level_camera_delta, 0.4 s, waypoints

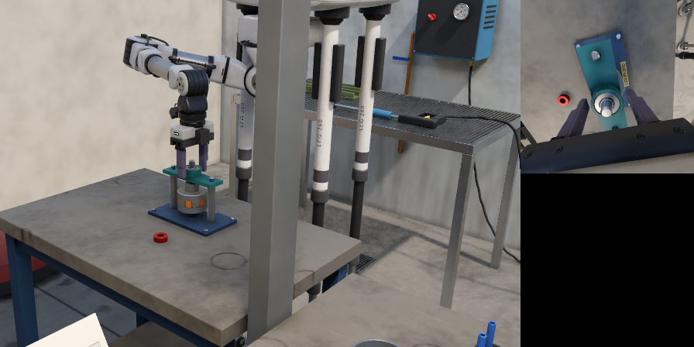R -154 515 1485, 0 100 0, 62 0 78, 64. Base. Camera 651, 1 33 94, 100 -4 0

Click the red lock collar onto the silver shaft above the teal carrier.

R486449471501500501492
